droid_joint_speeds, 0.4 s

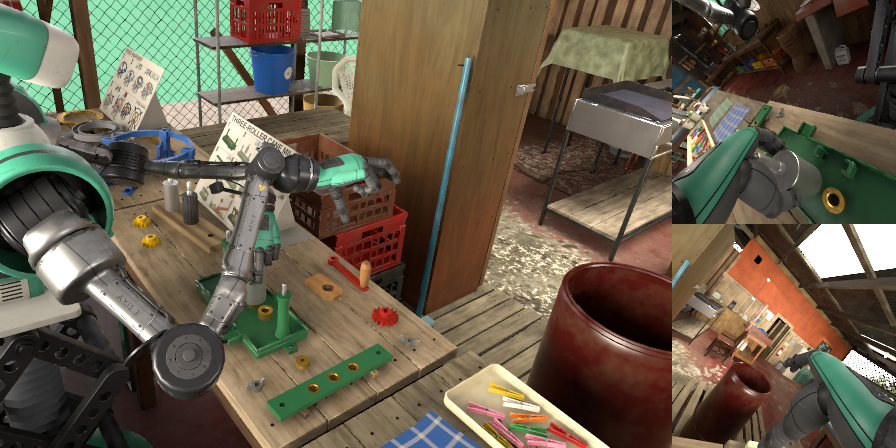R joints 31 55 -10 127 13 -74 47, 553 -332 384, 61 -19 -77, 74 -21 64, 96, tips 15 -12 123, 24 105 124, 6 106 125, -10 40 66, -21 39 60. L joints 62 5 -61 67 85 -84 -68, 446 -99 116, 0 0 -100, 49 87 0, 49, tips 16 -15 125, 24 -80 125, 6 -79 125, -10 -43 56, -22 -41 51. Torso joints 308. Base. Camera -82 -997 840, 56 66 -49, 79 -61 8

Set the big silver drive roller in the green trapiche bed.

[0.00, 0.00, 0.00, 0.00, 0.00, 0.00, 0.00, 0.00, 0.000, 0.000, 0.000, 0.000, 0.000, 0.000, 0.000, 0.000, 0.000, 0.000, 0.000, 0.000, 0.000, 0.000, 0.000, 0.00, 0.00, 0.00, 0.00, 0.00, 0.00, 0.00, 0.33, -0.001, 0.041, 0.000, 0.001, -0.032, 0.001, 0.000, -0.033, 0.003, 0.000, 0.003, 0.005, -0.002, 0.000, 0.004, 0.000, 0.000, 0.000, 0.000]
